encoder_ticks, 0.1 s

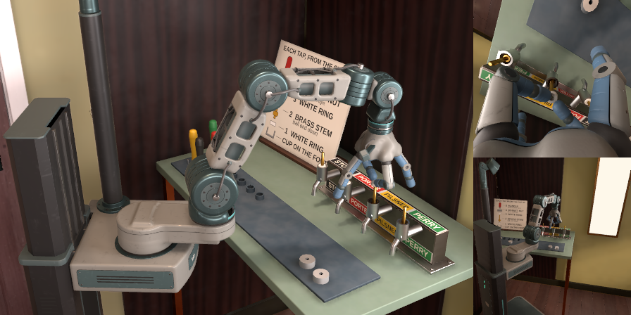R joints 1 -17 20 85 0 75 -93, 622 104 164, 0 0 -100, -31 95 0, 11, tips 0 -15 128, 98 0 155, 0 15 126, -98 0 156. Torso joints 560. Base. Camera 382 -1356 1011, -6 88 -46, 100 6 -2
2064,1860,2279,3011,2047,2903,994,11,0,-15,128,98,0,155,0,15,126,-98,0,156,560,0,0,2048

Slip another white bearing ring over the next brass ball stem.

2064,1860,2280,3012,2047,2901,994,0,0,-13,125,97,0,156,0,11,123,-97,0,156,559,0,0,2048
